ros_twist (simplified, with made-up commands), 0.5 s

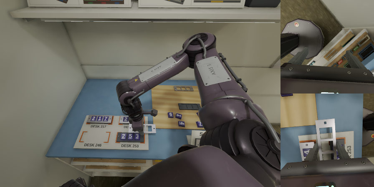R 355 -221 64, -13 -18 -98, -81 59 0, 51. L 240 121 30, 7 10 -99, 99 7 7, 110. Base. Head -34 46. Camera 120 -46 642, 57 -39 -72, -57 -82 0

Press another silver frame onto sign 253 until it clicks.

right_twist: {linear: {x: 0.018, y: 0.133, z: -0.016}, angular: {x: 0.00, y: 0.00, z: 0.00}}
right_gripper: {position: 0.041}
left_twist: {linear: {x: 0.000, y: 0.002, z: 0.000}, angular: {x: 0.00, y: 0.00, z: 0.00}}
left_gripper: {position: 0.110}
cmd_vel: {linear: {x: 0.000, y: 0.000}, angular: {z: 0.000}}
head: {pan: 0.00, tilt: 0.00}
